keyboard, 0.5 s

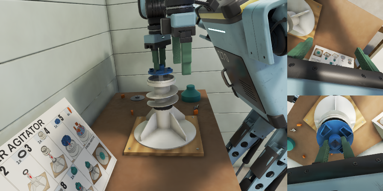R 45 193 822, 0 100 -1, -62 0 -79, 31. L 84 127 537, 0 100 0, 3 0 -100, 110. Base. Camera 507, -3 36 93, 100 9 0

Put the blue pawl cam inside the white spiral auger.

R> f13 x31
